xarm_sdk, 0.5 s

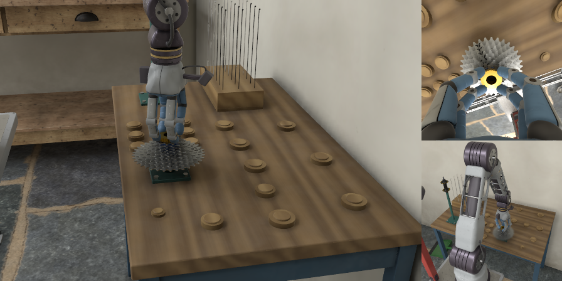R 726 4 95, 0 0 -100, -41 -91 0, 20, tips 18 -19 146, 18 17 145, -18 16 145, -18 -17 145. Base. Camera 598 -937 519, 20 88 -42, 98 -22 1
arm.set_servo_cartesian([726.0, 3.6, 94.9, -179.9, 0.1, -24.0])
arm.set_gripper_position(136)
arm.move_thumb(18.5, -18.8, 145.6)
arm.move_index(18.4, 17.4, 145.5)
arm.move_middle(-18.4, 16.2, 145.2)
arm.move_ring(-18.4, -17.4, 145.3)
base.move(0.0, 0.0, 0.0)

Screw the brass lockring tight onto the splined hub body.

arm.set_servo_cartesian([726.1, 4.2, 95.9, -179.8, 0.2, -75.7])
arm.set_gripper_position(34)
arm.move_thumb(18.6, -11.6, 143.5)
arm.move_index(18.4, 6.0, 140.9)
arm.move_middle(-18.4, 7.7, 142.4)
arm.move_ring(-18.4, -7.4, 141.5)
base.move(0.0, -0.1, 0.0)
